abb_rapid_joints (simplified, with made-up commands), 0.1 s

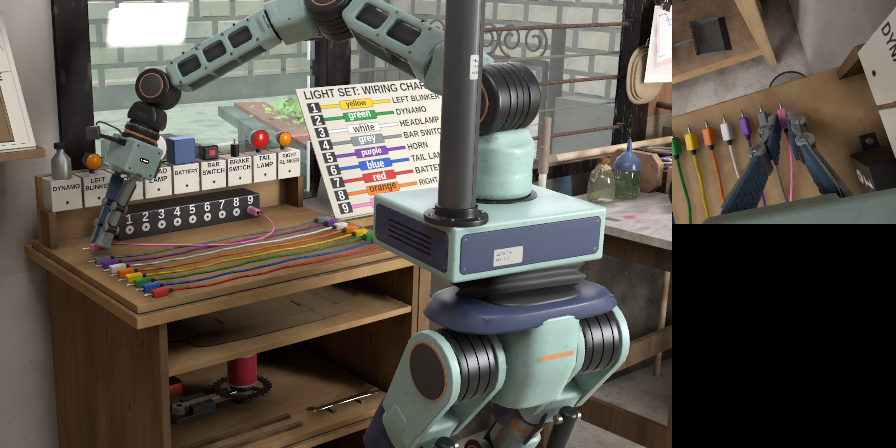R joints -13 66 44 70 -24 43 -51, 516 481 55, -6 42 -91, 99 14 0, 12. Torso joints 361. Camera -1146 883 530, 85 -45 -26, -46 -89 1
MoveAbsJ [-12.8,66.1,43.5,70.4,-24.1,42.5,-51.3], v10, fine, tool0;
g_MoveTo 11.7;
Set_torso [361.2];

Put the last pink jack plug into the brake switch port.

MoveAbsJ [-10.5,61.7,45.9,72.5,-24.1,45.1,-49.0], v300, fine, tool0;
g_MoveTo 0.0;
